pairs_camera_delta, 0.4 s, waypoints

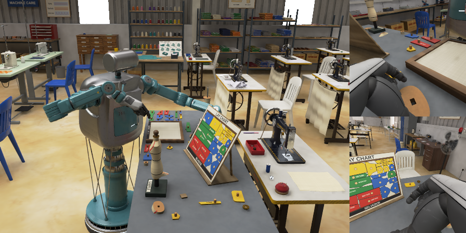R -161 -7 1586, 36 62 69, 78 20 -59, 41, tips 15 8 125, 15 85 126, 6 43 74. L 135 121 2163, -55 70 46, 37 -29 88, 64, tips 15 7 124, 15 -101 125, 7 -44 74. Base. Camera 854, 1 -94 -33

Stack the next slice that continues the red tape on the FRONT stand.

R: position x=+0 y=+0 z=+0 thumb thumb_x=+0 thumb_y=+0 thumb_z=+0 index index_x=+0 index_y=+0 index_z=+0 middle middle_x=+0 middle_y=+0 middle_z=+0 | L: position x=+0 y=+11 z=+4 grip=-6 thumb thumb_x=+0 thumb_y=-6 thumb_z=+0 index index_x=+0 index_y=+6 index_z=+0 middle middle_x=+0 middle_y=+0 middle_z=+0 | base forward=+0 left=+0 turn_left=+0.0
